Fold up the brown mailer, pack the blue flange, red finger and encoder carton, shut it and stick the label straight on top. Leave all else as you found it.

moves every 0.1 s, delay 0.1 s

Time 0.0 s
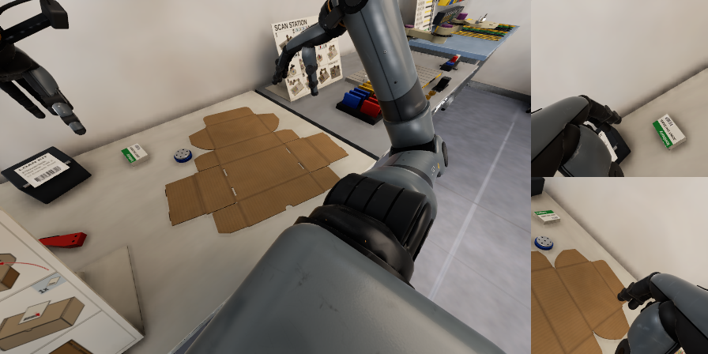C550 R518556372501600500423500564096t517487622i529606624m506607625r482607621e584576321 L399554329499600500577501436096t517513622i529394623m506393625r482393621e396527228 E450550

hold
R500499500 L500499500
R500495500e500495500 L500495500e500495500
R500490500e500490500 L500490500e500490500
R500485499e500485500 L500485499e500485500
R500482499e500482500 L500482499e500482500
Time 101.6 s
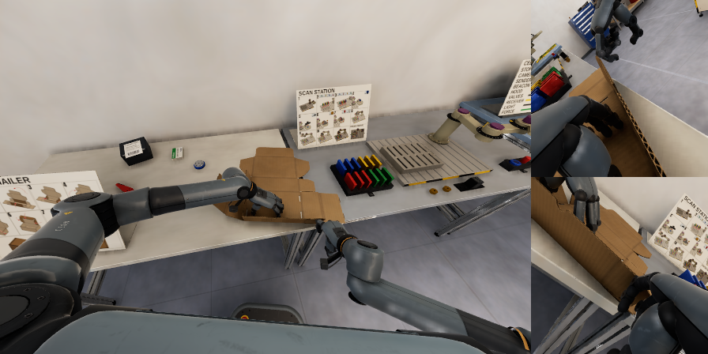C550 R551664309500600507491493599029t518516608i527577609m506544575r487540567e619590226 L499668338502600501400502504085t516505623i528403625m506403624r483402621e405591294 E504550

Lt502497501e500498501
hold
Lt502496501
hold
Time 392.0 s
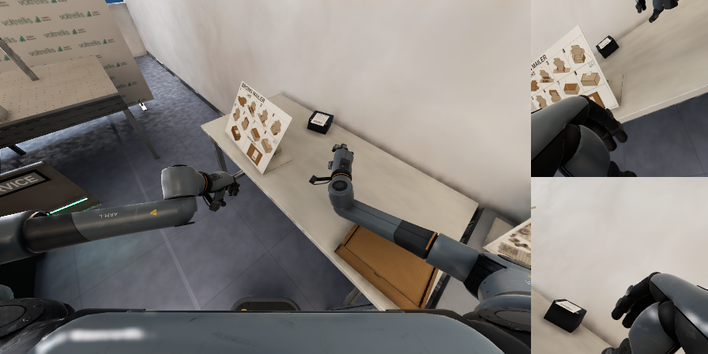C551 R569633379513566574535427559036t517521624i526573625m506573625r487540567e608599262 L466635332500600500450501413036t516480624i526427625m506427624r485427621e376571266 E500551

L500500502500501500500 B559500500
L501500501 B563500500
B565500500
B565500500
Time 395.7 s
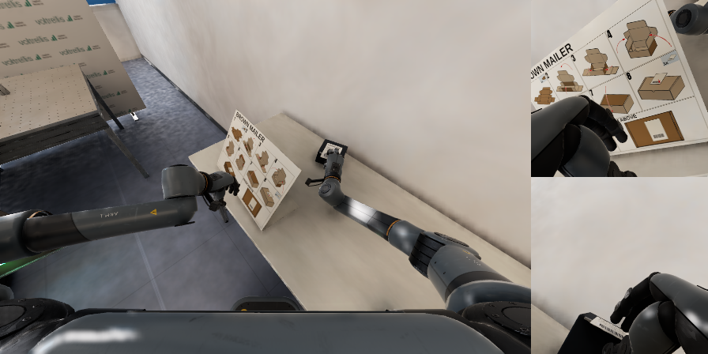C551 R574653396517558580530420551022t517527624i525566625m506566625r487540567e592606274 L466635332500600500449500414036t516480624i526427625m506427624r485427621e377571265 E500551

Rt500504500i500495500m500495500
Rt500504500i500495500m500495500
Rt500504500i500495500m500495500
Rt500504500i499495500m500495500
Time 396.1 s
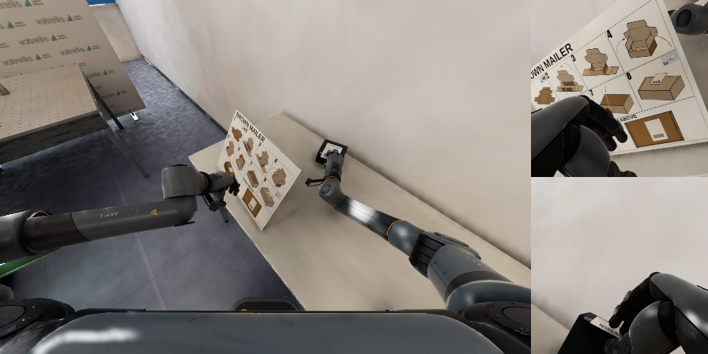C551 R574653396517558580530420551011t517532624i525559625m506559625r487540567e592606274 L466635332500600500449500414036t516480624i526427625m506427624r485427621e377571265 E500551

Rt500504500i499495500m500499500
Rt500505500i499494500
Rt500506500m500500499
Rt500506499i500498499
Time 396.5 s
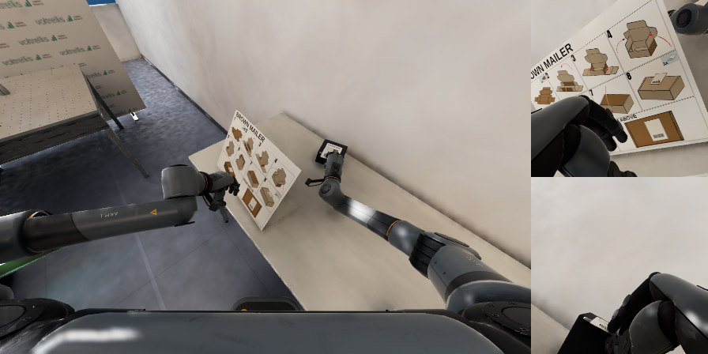C551 R574653396517557580530420551005t517535624i524554625m506559625r487540567e592606274 L466635332500600500449500414036t516480624i526427625m506427624r485427621e377571265 E500551

Ri500496498m500496498
Rt501510496i499494497m500494498r500500497
Rt501513495i499491497m500492497
Rr500500497
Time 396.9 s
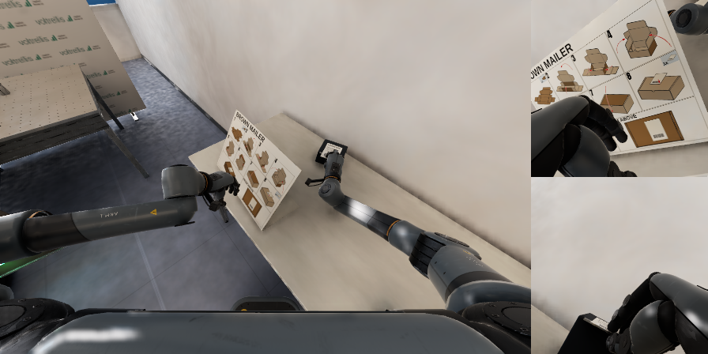C551 R574652396517557580530420551002t517537623i524553625m506558625r487540565e592606274 L466635332500600500449500414036t516480624i526427625m506427624r485427621e377571265 E500551

Rt501511496r500500497
Rr500500497
Rr500500497
R500504500r500500497
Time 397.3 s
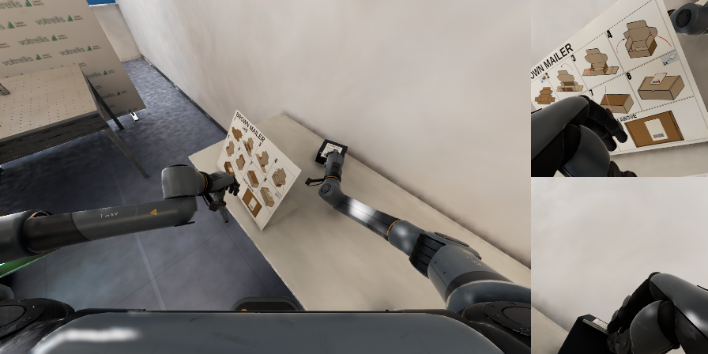C551 R574652396517557580530419551000t517538623i524553625m506557624r487540561e592606274 L466635332500600500449500414036t516480624i526427625m506427624r485427621e377571265 E500551

hold
Rr500501498
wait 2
R500505500r500501499
hold
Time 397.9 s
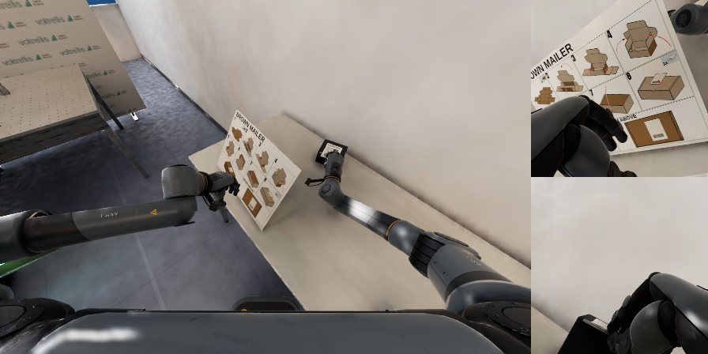C551 R574652396517557581530419551000t517538623i524553625m506557624r487541558e592606275 L466635332500600500449500414036t516480624i526427625m506427624r485427621e377571265 E500551

hold
hold
R501501500
R500498500
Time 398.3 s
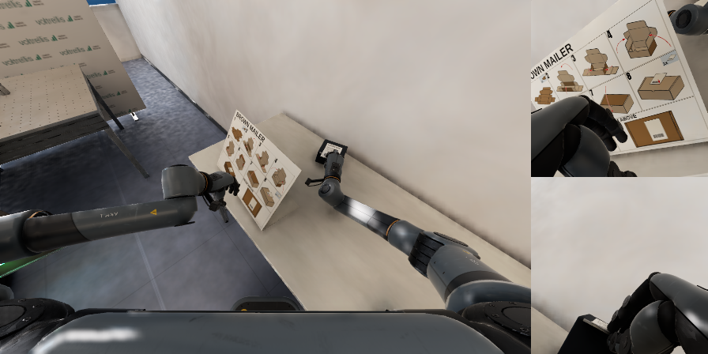C551 R574652396517557581530419550000t517538623i524553625m506557625r487542557e592606275 L466635332500600500449501414036t516480624i526427625m506427624r485427621e377571265 E500551

R500492499e506496499
R500486498e509494498
R499483497t502510497i499491496m500497499r500501499e510495496
R499481497501501499500t501505499i499493497m500499500e508496496
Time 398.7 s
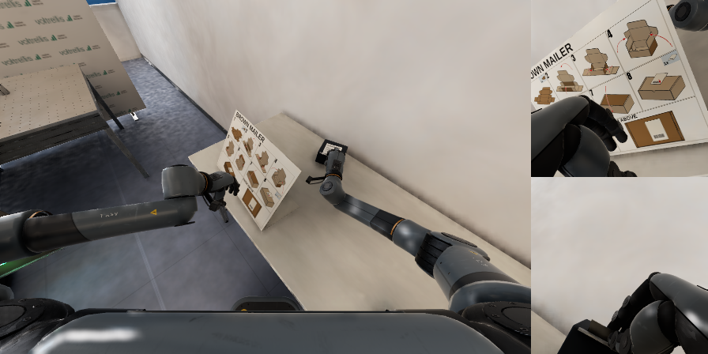C551 R573648395517558580530420551000t517540622i524552625m506554623r487542557e594605273 L466635331500600500449500414036t516480624i526427625m506427624r485427621e376571264 E500551

R500478497502501498500
R499475497504500498500
R499472496506500497500
R498470494507500496500
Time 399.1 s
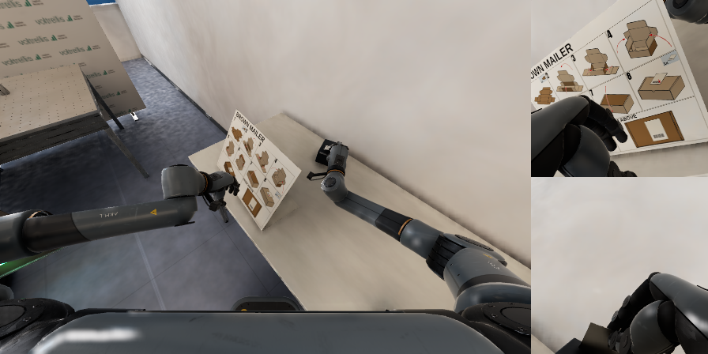C551 R573638394519554582528417548000t517540623i524551624m506555624r486543556e598603271 L466635332500600500449500414036t516480624i526427625m506427624r485427621e377571265 E500551

R498469493508500496500
R498469494508500496500
R499476496506500496500t502507498m500498499
R498485497504500497500t502506498
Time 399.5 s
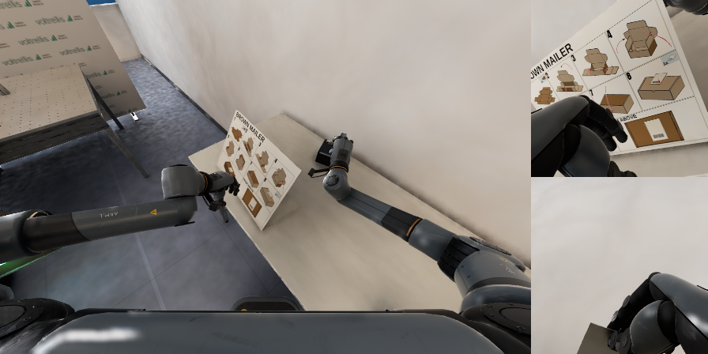C551 R572624392522543588523411538000t517540623i524551624m506555624r486543556e602600270 L466635332500600500449500414036t516480624i526427625m506427624r485427621e377571265 E500551

R499492498503500499500
hold
hold
hold
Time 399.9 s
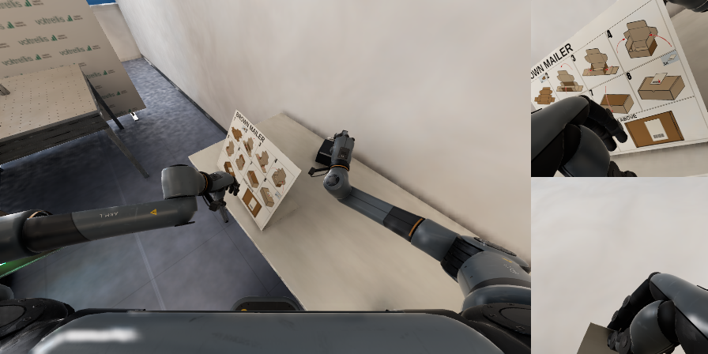C551 R572621391522540589521409536000t517540623i524551624m506555624r486543556e603600269 L466635332500600500449500414036t516480624i526427625m506427624r485427621e377571265 E500551

hold
R501499491e506496496 L499499501500498500500
R502498480 L498498501500496500500
R504498464 L497497502500493500500
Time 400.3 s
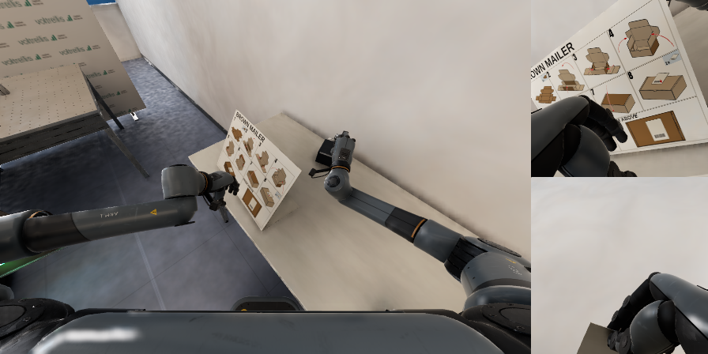C551 R572621388522540589521409536000t517540623i524551624m506555624r486543556e604599268 L466635332500600500451500413036t516480624i526427625m506427624r485427621e377571264 E500551

R506497451 L496496503500490500500
R506496445e523487465 L495496503500489500500
R506496444t502508497i499493497e522482466 L495496503500488500500
R505496444t502509497i499492497m500497499e520480466 L495496504500488500500
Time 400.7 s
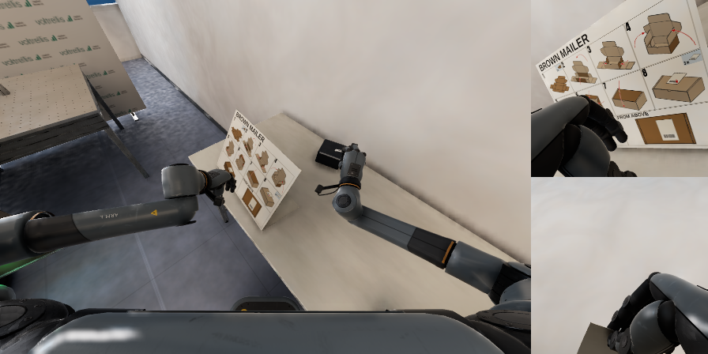C551 R574620364522540589521409536000t517540623i524551624m506555624r486543556e615593252 L463633334501600500467500406036t516480624i526427625m506427624r485427621e377573265 E500551

R505496444e517479467 L495495504500489501500
R506496444e516476468 L495495504500489501500
R505496448t502510497e513476473 L495496503500489500500
R503498468e507485485 L497497502500493500500
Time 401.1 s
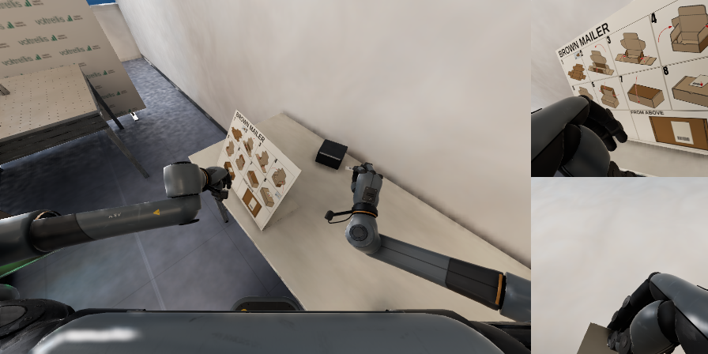C551 R576618343522541589521409536000t517540623i524551624m506554624r486543556e621585241 L461631335500600500482500402036t516480624i526427625m506427624r485427621e378574266 E500551

R501499490e502495496 L499499501
hold
R500501501
hold
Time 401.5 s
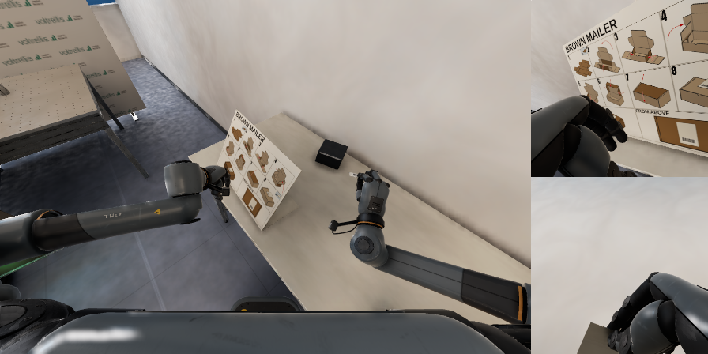C551 R577617338522540589521409536000t517540623i524551625m506554624r486543556e622581237 L461631335500600500486500401036t516480624i526427625m506427624r485427621e378574266 E500551

hold
L500499499
hold
R500500500
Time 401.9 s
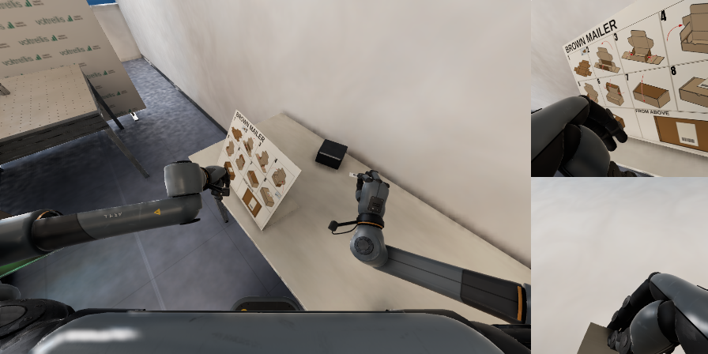C551 R577618338522540589521409536000t517540623i524551625m506554624r486543556e622581237 L461631335500600500486500401036t516480624i526427625m506427624r485427621e378574266 E500551

hold
hold
B499500500
B491500500
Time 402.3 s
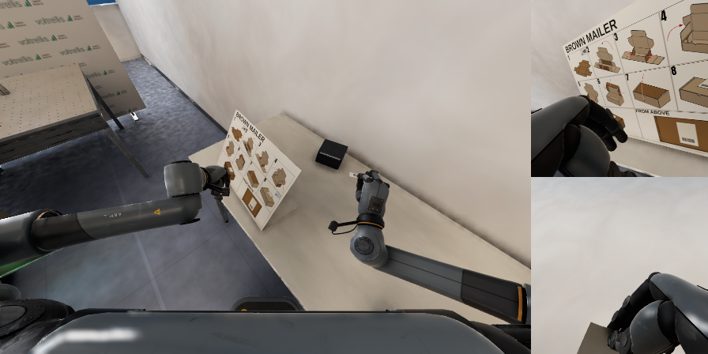C551 R577617337522540589521409536000t517540623i524551625m506554624r486543556e622581237 L461631335500600500486500401036t516480624i526427625m506427624r485427621e378574266 E500551

B480500500
B470500500
B461500501
B452500501
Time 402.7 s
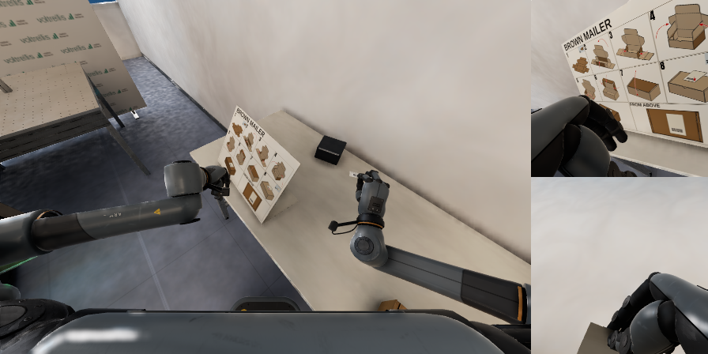C552 R577618337522540589521409536000t517540623i524551625m506554624r486543556e622581238 L461631335500600500486500401036t516480624i526427625m506427624r485427621e378574267 E500551

B445500501
B439500501
Ri499491497 B435500501
B433500501
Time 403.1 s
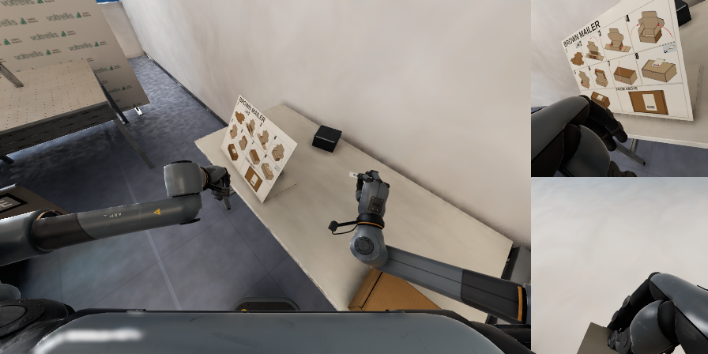C551 R577618337522540589521409536000t517540623i524551625m506554624r486543556e622581240 L461631335500600500486500401036t516480624i526427625m506427624r485427621e378574269 E500551

B433500501
B434500501
B437500501
B441500500
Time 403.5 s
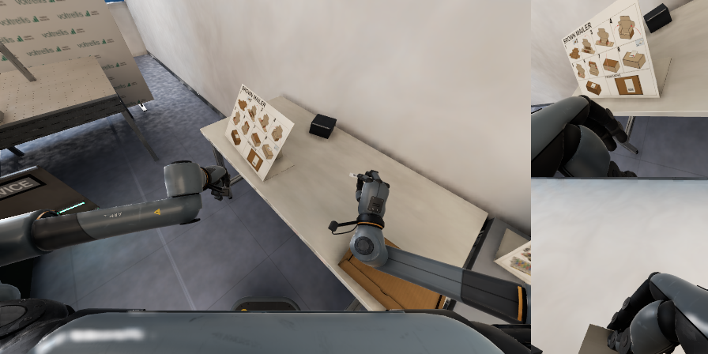C551 R577617337522540589521409536000t517540623i524551625m506554624r486543556e622581241 L461631336500600500486500401036t516480624i526427625m506427624r485427621e378574270 E500551

B447500500
B455500500
B463500501
B473500501
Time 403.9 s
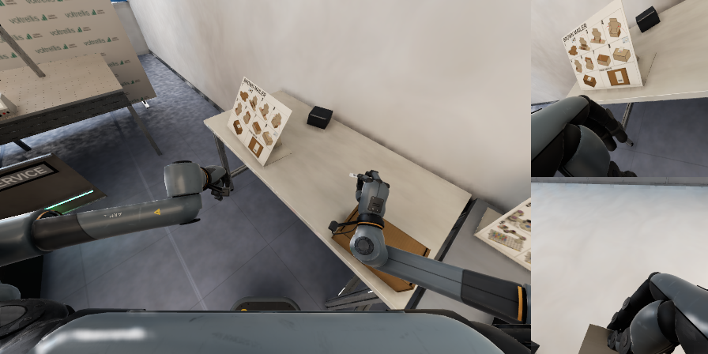C551 R577617338522540589521409536000t517540623i524551625m506554624r486543556e622581240 L461630336500600501486501401036t516480624i526427625m506427624r485427621e378574269 E500551

B483500500
hold
B499500494
B500500484
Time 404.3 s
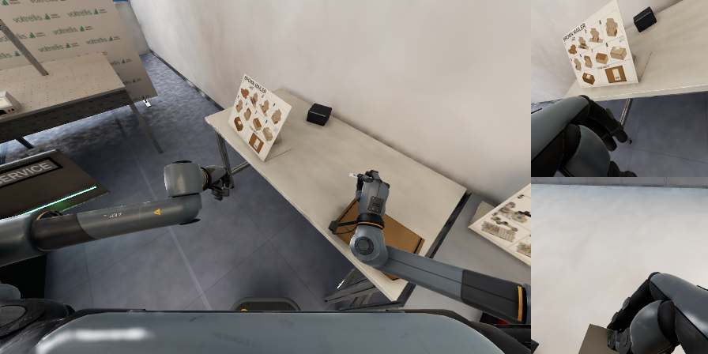C551 R577617338522540589521409536000t517540623i524551625m506554624r486543556e622581238 L461631336500600501486501401036t516480624i526427625m506427624r485427621e378574267 E500551

B500500471
R502500497 L502499498 B500500459
B500500450
B500500442
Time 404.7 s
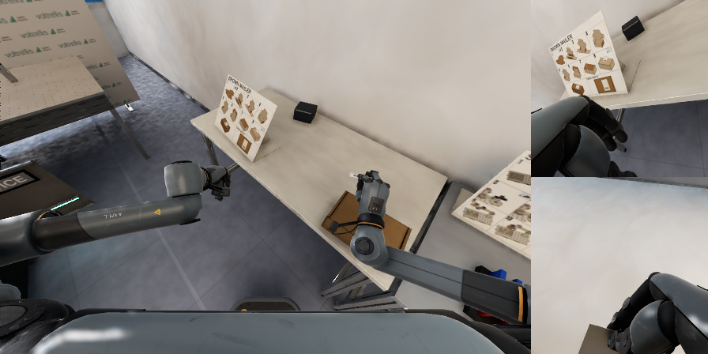C551 R577618337522540589521409536000t517540623i524551625m506554624r486543556e622581240 L461631335500600500485500401036t516480624i526427625m506427624r485427621e377574264 E500551

R501500501 L500500501 B500500435
L500500501 B500500429
B500500425
B500500422
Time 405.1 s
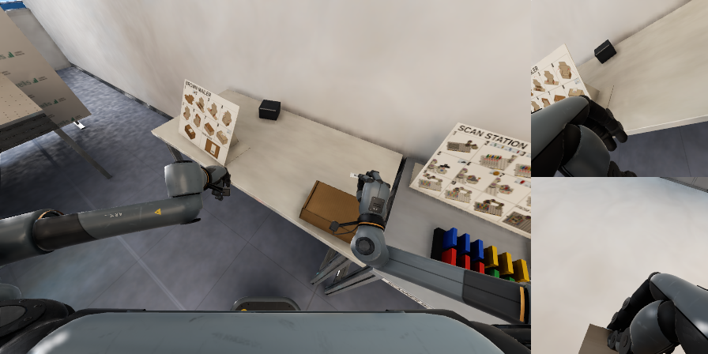C551 R577618337522540589521409536000t517540623i524551625m506554624r486543556e622581240 L461631335500600500485500401036t516480624i526427625m506427624r485427621e377575263 E500551

R501500499500501500500t501508497m500499499 B500500421
R500500499t501506498i499493497 B500500422
Rm500499500 L500500500 B500500425
Ri500494497 B500500429
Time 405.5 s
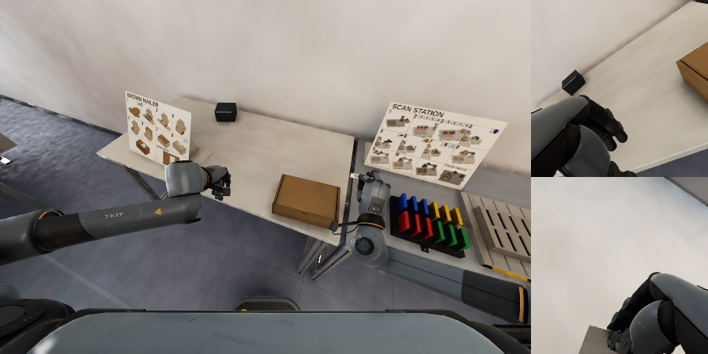C551 R577618337523540589521409536000t517539623i524550625m506555624r486543556e622581240 L461631335500600500486500401036t516480624i526427625m506427624r485427621e377575263 E500551

B500500435
B500500443
B500500452
R499499501 B500500462
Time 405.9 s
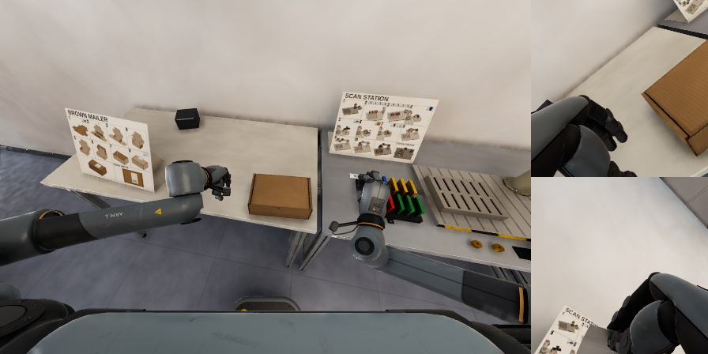C551 R577618337523540589521409536000t517539623i524551624m506555625r486543556e622581239 L461631335500600500486500401036t516480624i526427625m506427624r485427621e377575264 E500551

L498500500 B500500472
R498500500 B500500484
R498500500500499500500 L498500499
L499500499
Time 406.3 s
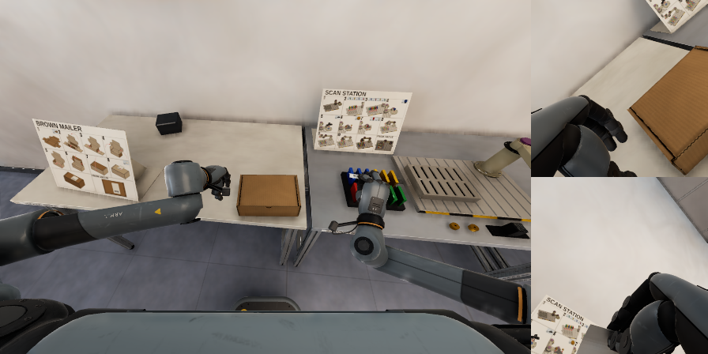C551 R577618337522540589521409536000t517539623i524551624m506555625r486543556e622581237 L461631335500600500486500401036t516480624i526427625m506427624r485427621e378574266 E500551

hold
hold
hold
R490501501499498500500 L501500503500506500500t500498500i500502500m500501500r500501500
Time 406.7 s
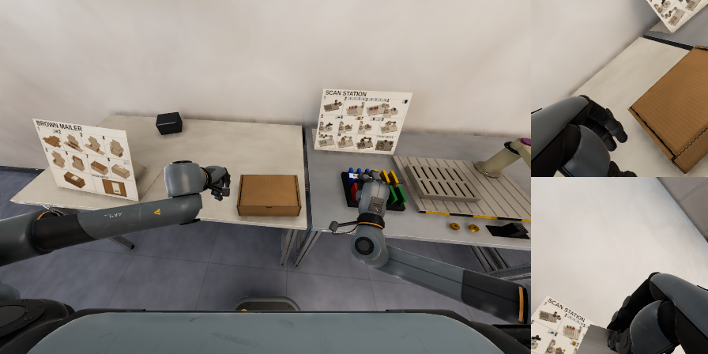C551 R577618337522540589521409536000t517539623i524551624m506555625r486543556e623581237 L461631335500600500486500401036t516480624i526427625m506427624r485427621e378574266 E500551

R478503503499496501500 L503501507500513499500t500492500i499508500m500506500r501506500
R462505506498493501500 L504503512499521499500t500494500i499506500m500511500r501511500
R449506508497489501500 L506504516499528499500t500495500i499506500m500505500r500505500
R443507509497488502500e485526517 L507504519499531498500t500496500i500505500m500505500r500505500
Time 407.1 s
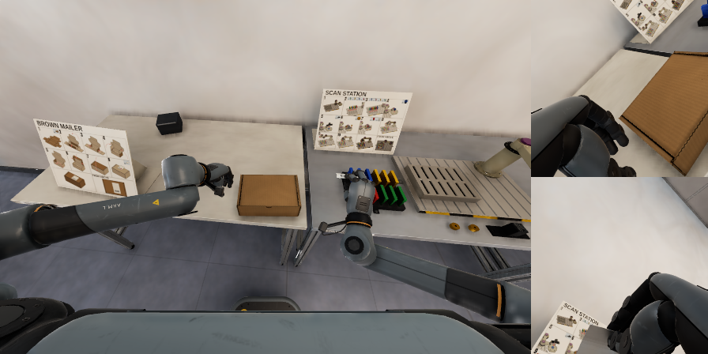C551 R564619339515543589519410540000t517539623i524551624m506555625r486543556e620587239 L463632339500600499462499407023t516474624i525433625m506435625r486434621e378572267 E500551

R442508509497488502500t502508497i499493497m500497498e483526519 L507504519499532498500t500496500
R442508509496488502500t502509497i499492497m500496498e481525520 L507503519500533498500t500499500m500501500
R442507508496488502500 L507503519500533497500t501494499i500504499m500502500
R443507508497487502500t502510497 L507503519499533498500t500498500i500500499m500501500
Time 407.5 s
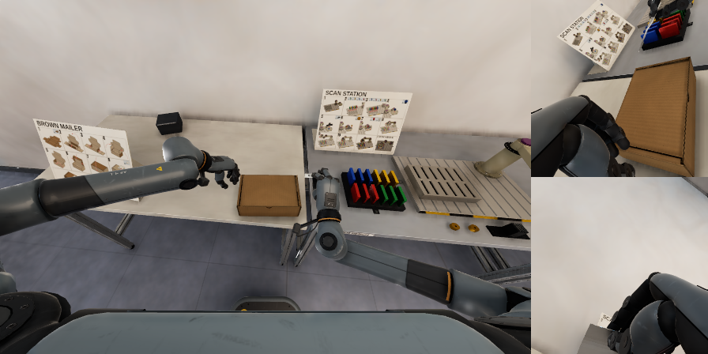C551 R539623343498547588514413547000t517539623i524551624m506555624r486543556e612599247 L466634347502600497423500436016t517471624i525438625m506437625r486437621e380567274 E500551

R443508508497487502500 L507503519499533498500i500499500
R443508509496488502500e474518524 L508503518499533498500
R445507508496488501500e474515525 L508502517500531498500
R457505506497490501500e479510519 L507502513500524498500
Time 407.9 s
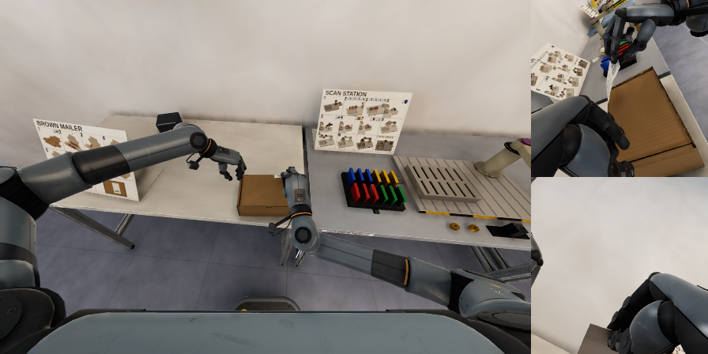C551 R513627347481551584508416553000t517540623i524551625m506555624r486543556e601608256 L469635355502600494402501480014t517469624i525437625m506438625r486437621e389568286 E500551

R472504504498494501500e486506512 L505501508500516499500
R486502501499497501500 L503500503500509500500
hold
hold
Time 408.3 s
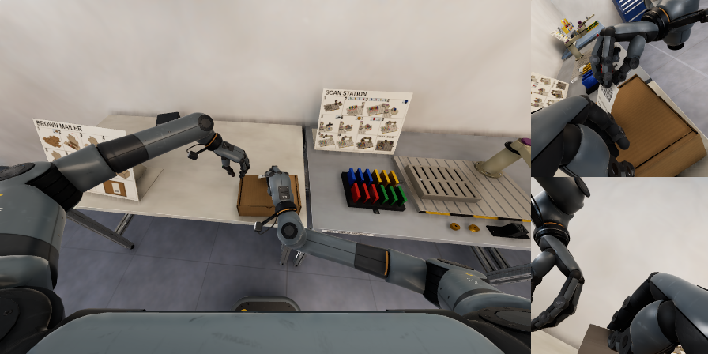C551 R502628348475553581504417555000t517540623i524551625m506555624r486543556e594612262 L471636358503600493400503502014t517469624i525437625m506438625r486437621e397571293 E500551

L499500500
hold
hold
hold
L499500500
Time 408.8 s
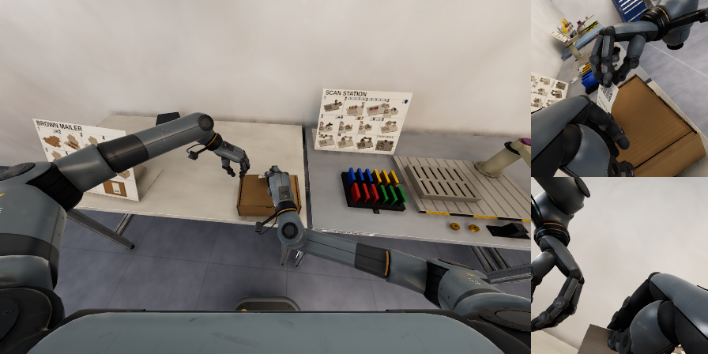C551 R502628348474553581504417555000t517540623i524551625m506555624r486543556e595612262 L471636358502600493400503501014t517469624i525437625m506438625r486437621e397571293 E500551

hold
hold
hold
R500502499500501501500
R500505497500502502500
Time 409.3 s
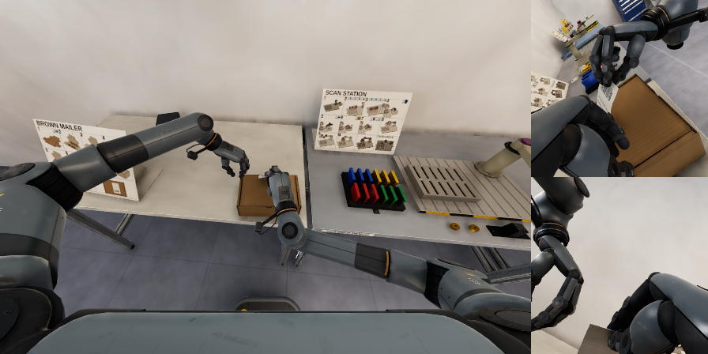C551 R502628348474553581505417555000t517540623i524551625m506555624r486543556e595611262 L470636358502600493400503501014t517469624i525437625m506438625r486437621e397571293 E500551

R500510494500503504500
R500513492499504505500 L500500500
R500515491499505506500
R501514491500506506500
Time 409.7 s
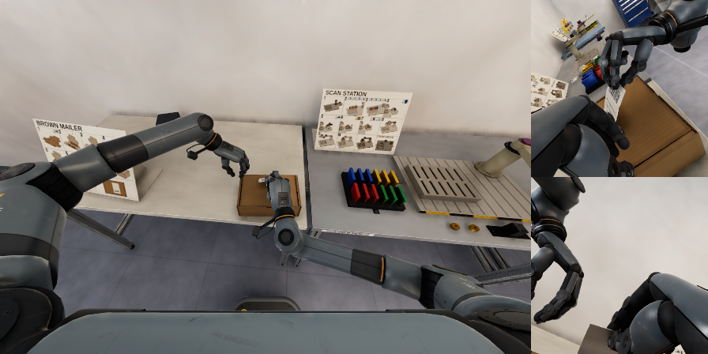C551 R503633346475552582513418556000t517540623i524551625m506555624r486543556e592614259 L470636358502600493400503501014t517469624i525437625m506438625r486437621e397571293 E500551

R500511493500504504500
R500507496499503503500
R500503498
Rt503509497i499491496m500497499
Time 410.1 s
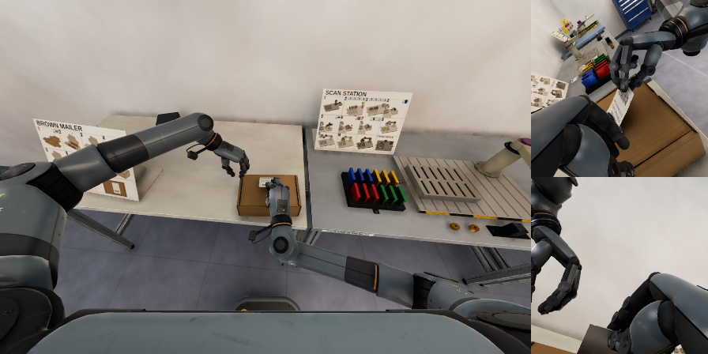C551 R503637343477551583521419555000t517540623i524551625m506555624r486543556e589617256 L470636358502600493400503501014t517469624i525437625m506438625r486437621e397571293 E500551

hold
hold
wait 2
L501500499
hold
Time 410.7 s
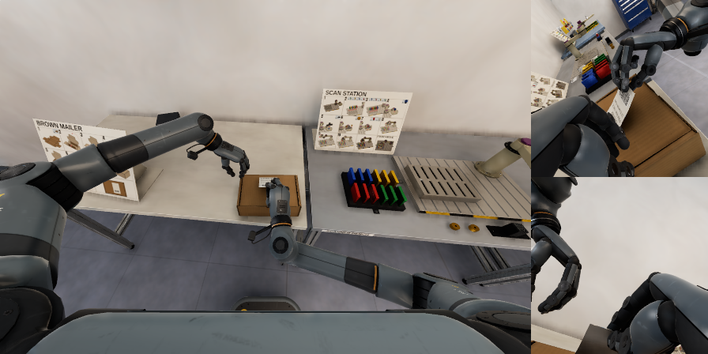C551 R503637343477551583521419555000t517539623i524550624m506554624r486543556e589618256 L470636358502600493400503501014t517469624i525437625m506438625r486437621e397571293 E500551

hold
hold
R500502500 L504500500
R500503499 L509501500
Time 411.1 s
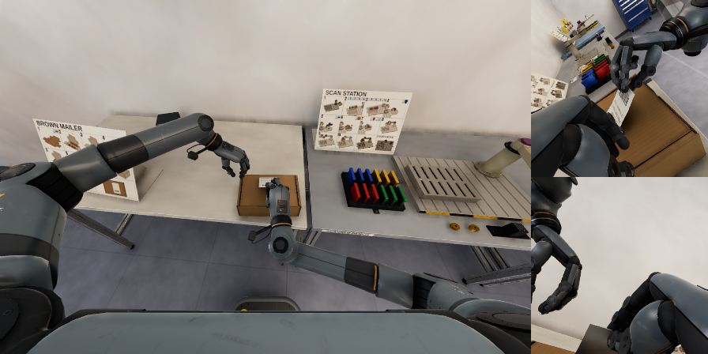C551 R503637343477551583521419555000t517539623i524550624m506554624r486543556e589618256 L471636358502600493400502501014t517469624i525437625m506438625r486437621e397571293 E500551

R500505497500501500500 L516502500
R501507497 L522503499
R501507497500501500500 L525503499
R500507497 L525503499
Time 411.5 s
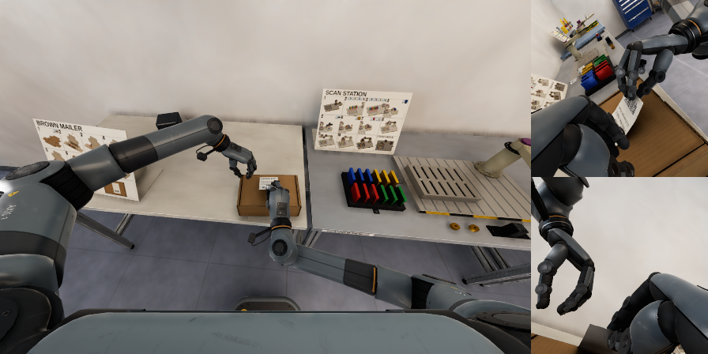C551 R503640342478551583522419555000t517539623i524550624m506554624r486543556e588618256 L478637358502600493400503501014t517469624i525437625m506438625r486437621e400573295 E500551

R500508497 L525503500
R500508497 L525503499
R500509497 L525504499
R500510497 L524505499
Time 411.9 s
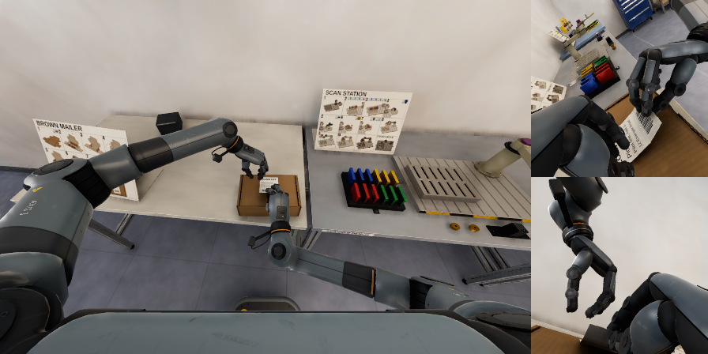C551 R503643341479551584522419555000t517539623i524550624m506554624r486543556e587619255 L489639358502600493400502501014t517469624i525437625m506438625r486437621e406575299 E500551

R500509498 L522507499e514503507
R500507498 L520511498e513503506
L516514497
L513517497
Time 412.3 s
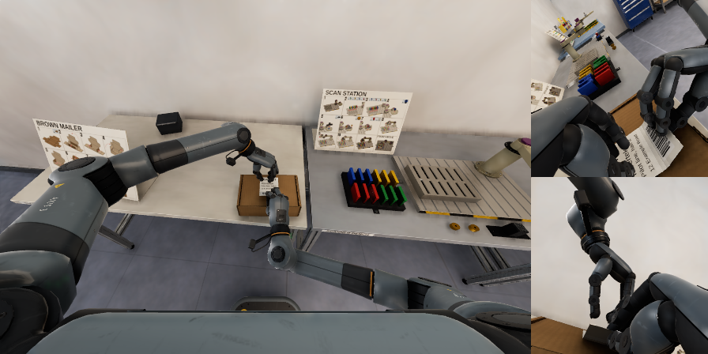C551 R503647340479551584522419555000t517539623i524550624m506555625r486543556e586619254 L499643357502600493400502501014t517469624i525437625m506438625r486437621e412576302 E500551

L508515498
L504513498
L501508500
L500506500
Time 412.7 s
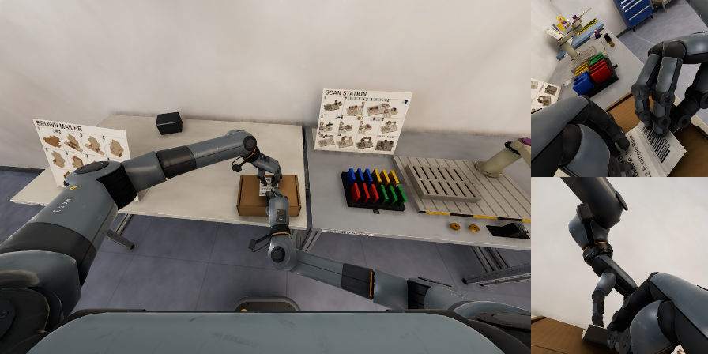C551 R503647340479551583522419555000t517539623i524550624m506554625r486543556e586619254 L502648357502600493400503501014t517469624i525437625m506438625r486437621e416580302 E500551

L500506499
hold
hold
Rt501507498i500494498m500498499
Rt500502499i500498499m500499499
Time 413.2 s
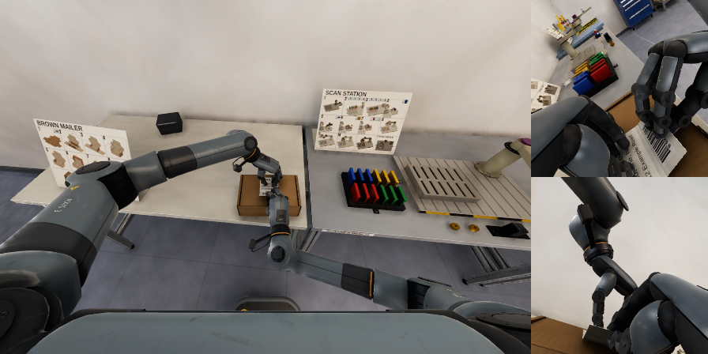C551 R503647340479551584522419555000t517539623i524550624m506555625r486543556e586619255 L502648357502600494400502501014t517469624i525437625m506438625r486437621e416580303 E500551

Rt500499500i500501500m500501500
Rt500499500 Lt499499500
Rt501498500i500502500m500502500 Lt499499499
Rt501498500i500503500m500503500
